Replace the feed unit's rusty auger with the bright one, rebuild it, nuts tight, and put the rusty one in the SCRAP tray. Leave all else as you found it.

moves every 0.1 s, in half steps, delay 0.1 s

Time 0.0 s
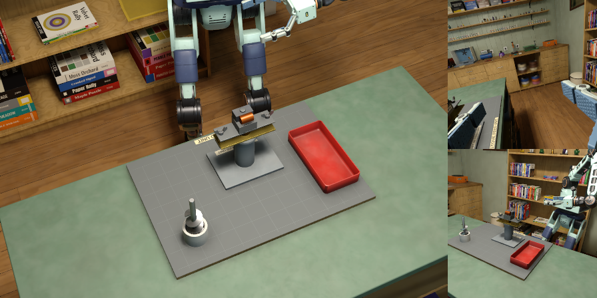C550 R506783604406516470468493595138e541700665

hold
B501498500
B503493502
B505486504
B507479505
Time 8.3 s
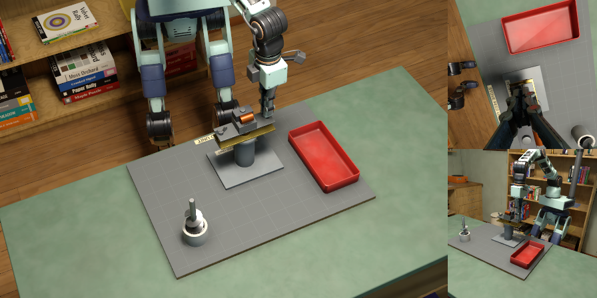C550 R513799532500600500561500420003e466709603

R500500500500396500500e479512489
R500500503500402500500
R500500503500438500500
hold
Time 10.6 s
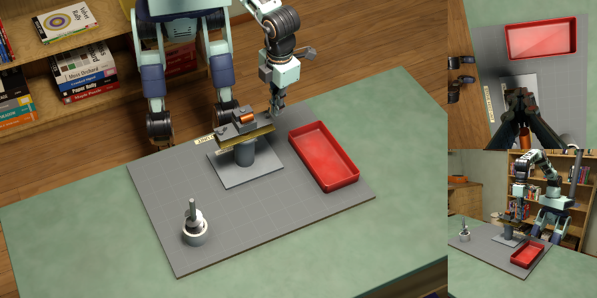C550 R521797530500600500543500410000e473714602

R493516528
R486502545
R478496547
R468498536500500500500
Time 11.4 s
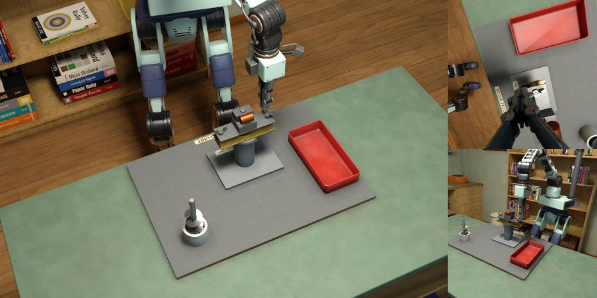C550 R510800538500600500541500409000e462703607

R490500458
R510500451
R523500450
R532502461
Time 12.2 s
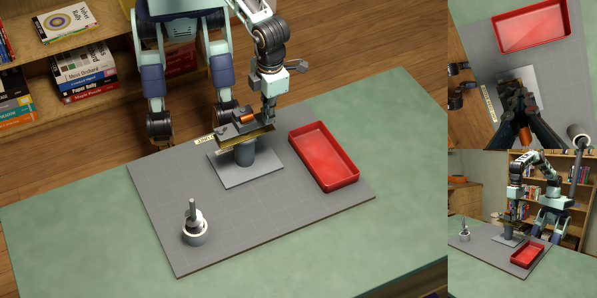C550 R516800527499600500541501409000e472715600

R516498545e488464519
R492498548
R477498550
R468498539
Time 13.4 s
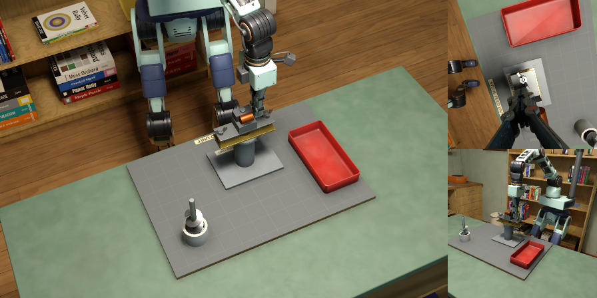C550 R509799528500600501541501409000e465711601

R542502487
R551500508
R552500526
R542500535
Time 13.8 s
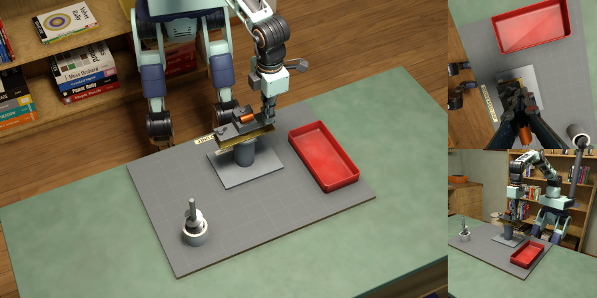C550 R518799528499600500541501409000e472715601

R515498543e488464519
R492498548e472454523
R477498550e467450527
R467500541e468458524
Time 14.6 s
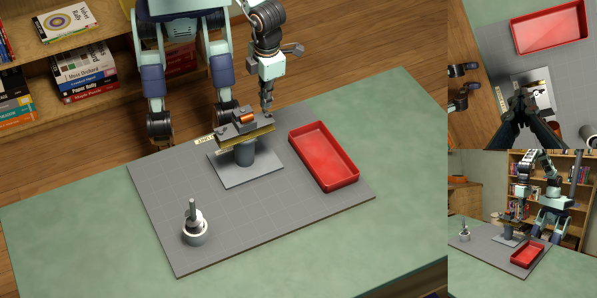C550 R511799539500600500541500409000e463703607

hold
hold
hold
R482500486
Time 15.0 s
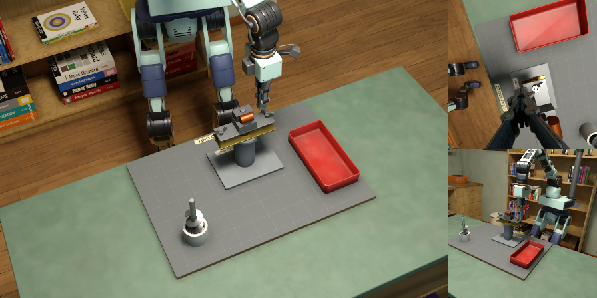C550 R511799539500600500541500409000e463703607

R468500473
R481500461
R505500452
R523500450
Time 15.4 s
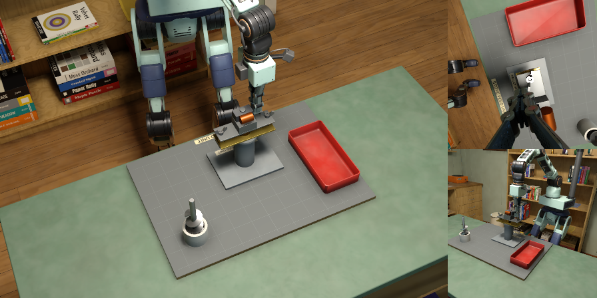C550 R507799532500600501541501409000e463708603

R527500455
R535500479
R548500503
R554500521
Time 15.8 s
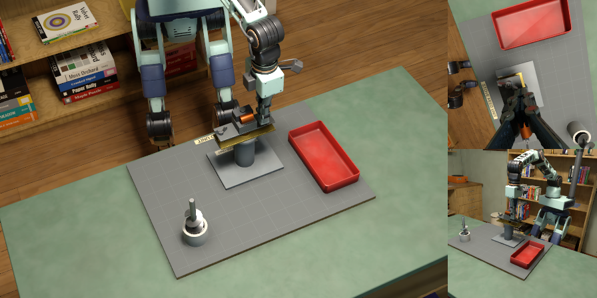C550 R513799526499600501541501409000e470716600

R549500531
R525498542
R497498548e473454524
R480498550
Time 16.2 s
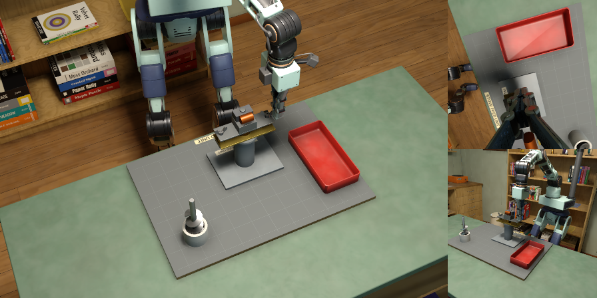C550 R520799533499600500541500409000e470710604

R471498545
R459498520
R452500497
R449500479
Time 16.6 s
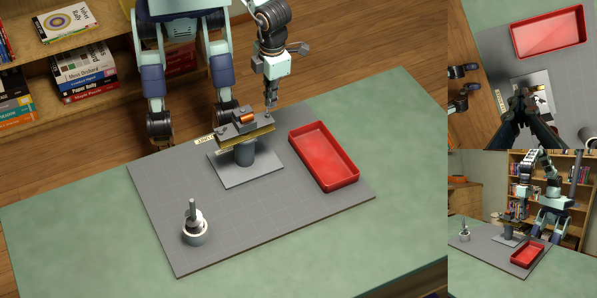C550 R512799539500600500541500409000e464703608

R454500469
R481502461
R505502452
R523500450
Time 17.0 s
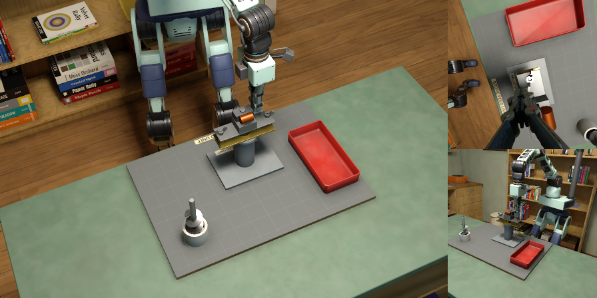C550 R507799533500600501541501409000e463708604

R528500456
R538502479
R548500503
R551500521
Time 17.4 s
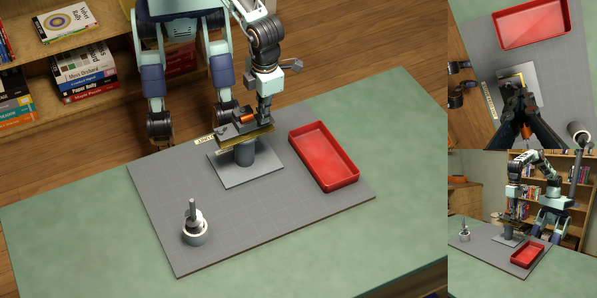C550 R514799526499600501541501409000e470716600

R548500530
R525500540
R500496545e478456523
R494482532
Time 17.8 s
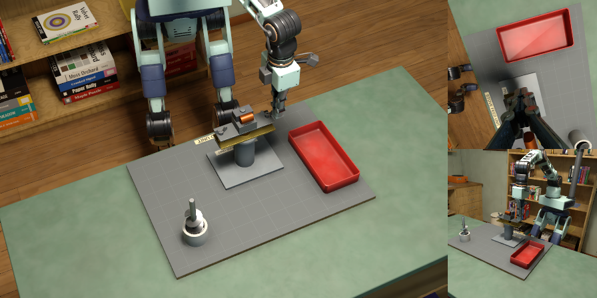C550 R520799534499600500541500409000e471710604

R497470511500496500527
R493476498500474500500
R485488492500450500500
R475494487500432500500
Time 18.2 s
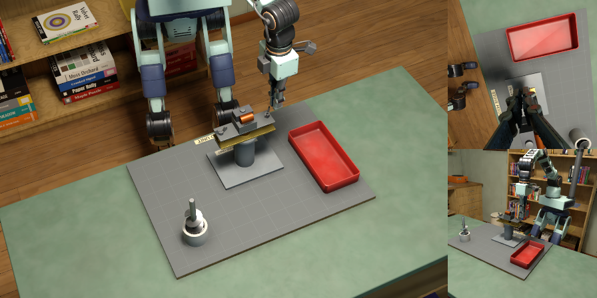C550 R518794535500600499558500419022e468707605

R474496489500428500500
R479496492500442500500
R486498494500460500500
R493498495500478500500
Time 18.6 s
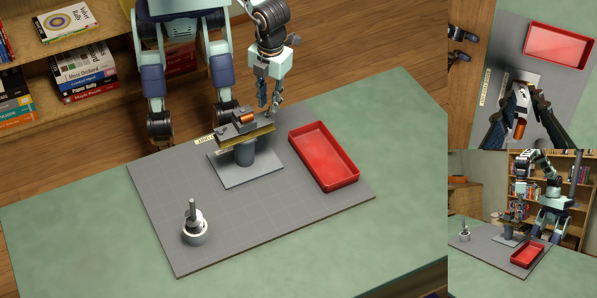C550 R514793533500600500587500451027e464708603

hold
hold
hold
R500520500501490501500
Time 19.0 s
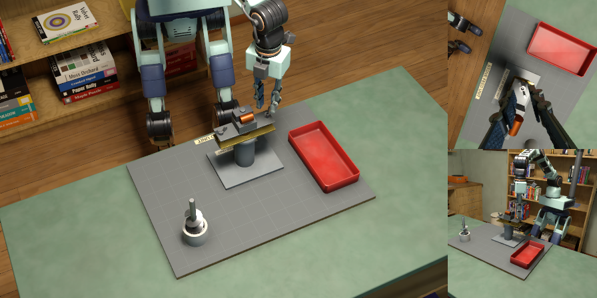C550 R513793533500600500589500454027e463708603

R501538501501480501473
R503530500500486500500
R501510501
Re492504497
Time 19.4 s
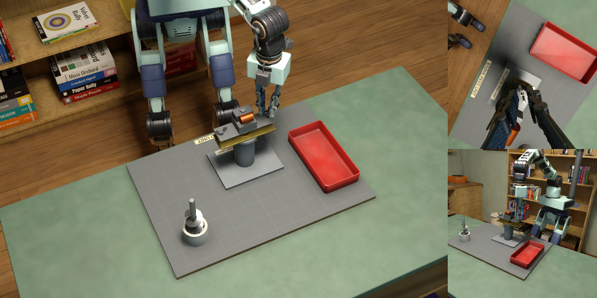C550 R514798533499600500593500462006e464710602

hold
R499500499
hold
R500498500
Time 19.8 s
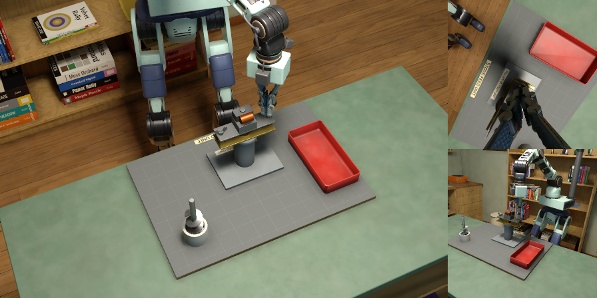C550 R514798533500600500592500462003e463710602

R500494500
hold
hold
hold
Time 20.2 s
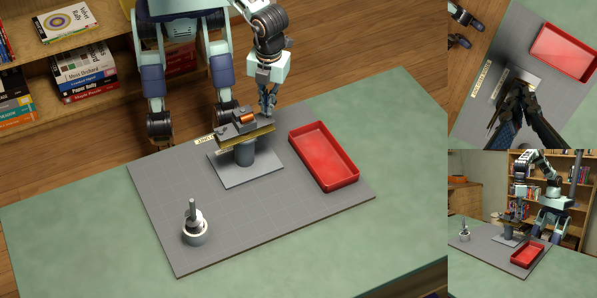C550 R514797533500600500592500462003e463710602

R500480500
R498462504500502500500
R489464523501520499500
R479482546501542499500
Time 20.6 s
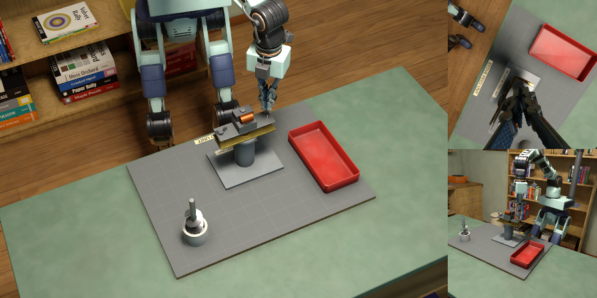C550 R513792535500600500590500456003e462706604

R473498557500552500500
R471506564501556501500
R471514564503560500500
R471524564503558500500
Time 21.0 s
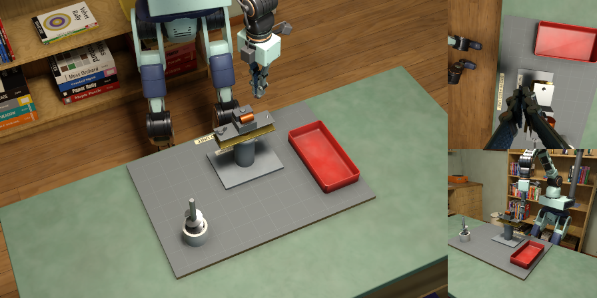C550 R507793548500600500564500423003e457694615

R476550551501548501500
R482576537501536501500
R490592519500520500500e503518479
R497598508e503532465
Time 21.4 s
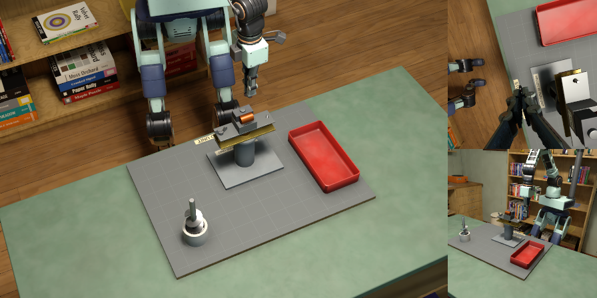C550 R503808557499600500540500409003e458693616

R500600500
R500600500
R500592500
R501580501
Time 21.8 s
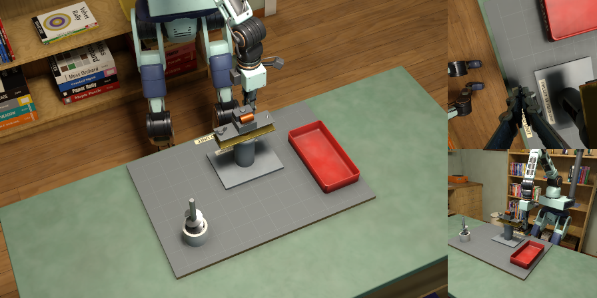C550 R503829557500600500540500409003e461702608

R500558500
R497536500500500500521
R499514501
R500504500
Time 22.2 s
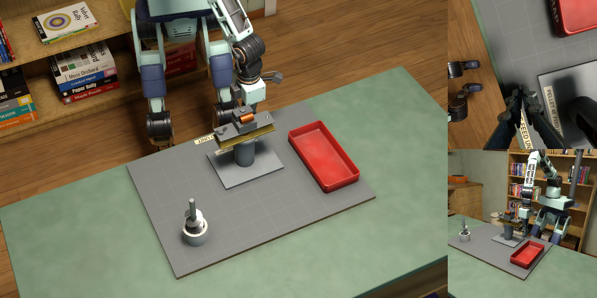C550 R503838557500600500541500409024e463707604

hold
hold
hold
R501468499
R499434499e482466522
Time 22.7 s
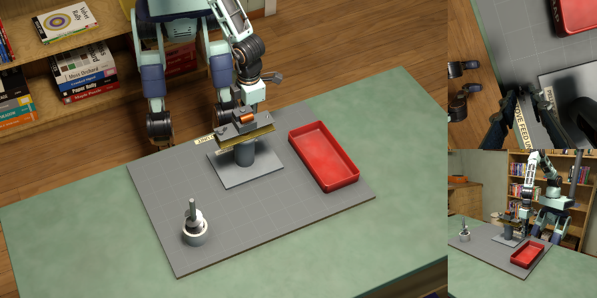C550 R503836557500600500540500409027e462705605

R488414489e472460528
R474412480e469462528
R465412473e469468525
R458416468e469474522
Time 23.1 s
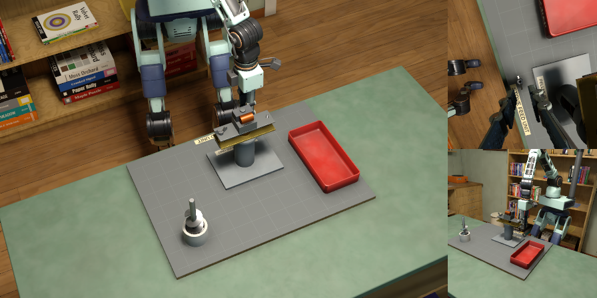C550 R498817553500600500540500409027e456697612

R454420463e471480518
R454420463e474484516
R455420462e477488513
R457424458
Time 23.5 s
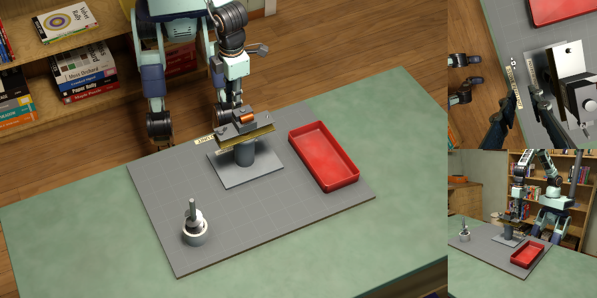C550 R489801546500600500540500409027e450693615

R463432444
R471446429
R486472416
R499494412
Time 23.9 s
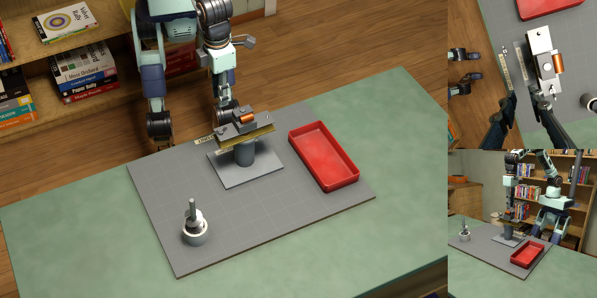C550 R482787531500600501540501408027e449699610

R506506425
R506506449
R503504476
R502502493
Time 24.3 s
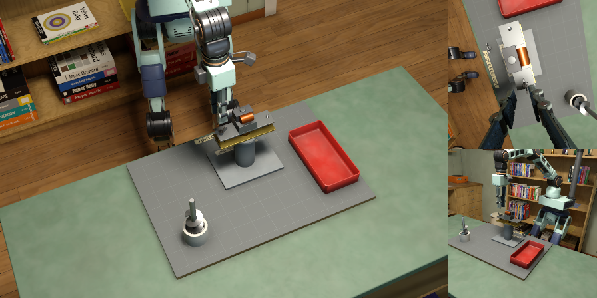C550 R482787519500600501540501408027e454710601

hold
hold
R500500500
hold
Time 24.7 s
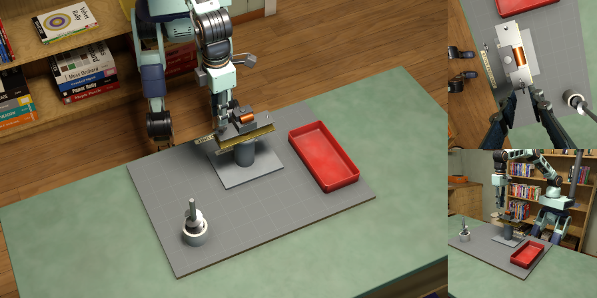C550 R482788519500600501540501408027e454710601

R500514500
R500540500500498500500
R500554500
R500550500
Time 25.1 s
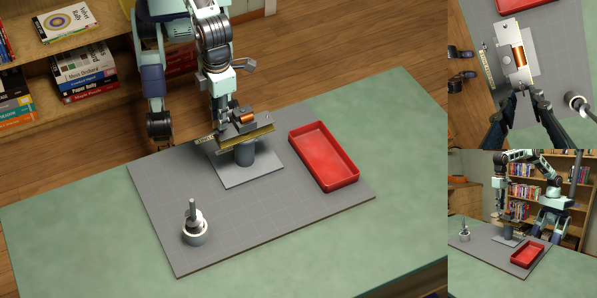C550 R483796519500600501541501409027e453711600

R500532500497500500473
R500516500e490500498
Re492502500
hold
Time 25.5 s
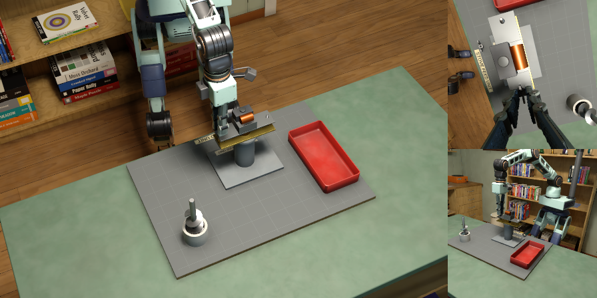C550 R482799519500600500541500409003e452712600

hold
hold
hold
hold
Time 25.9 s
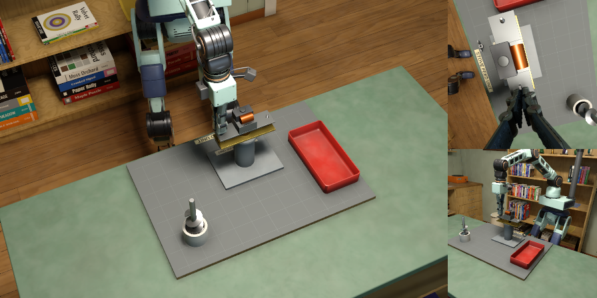C550 R482799519500600500541500409003e452712600

R500498500500476500500
R500498500500434500500
R500500500500404500500
R500500500500394500500
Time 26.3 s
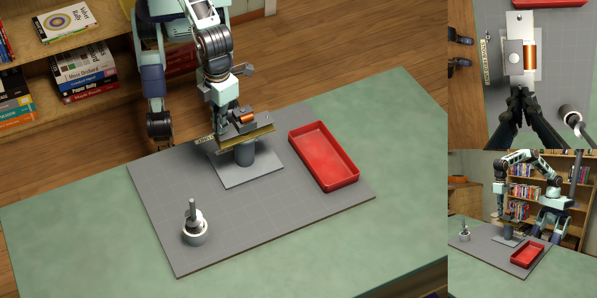C550 R483799519500600500575500433003e451713599

R500500500500416500500
R500500500500460500500
R499500501500490500500
hold
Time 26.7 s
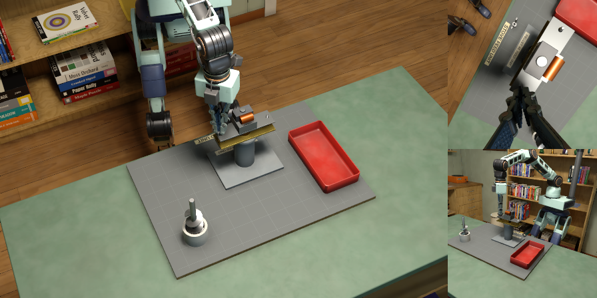C550 R483799519500600500594500466003e449714598

hold
R499500501500500500511
hold
hold
hold
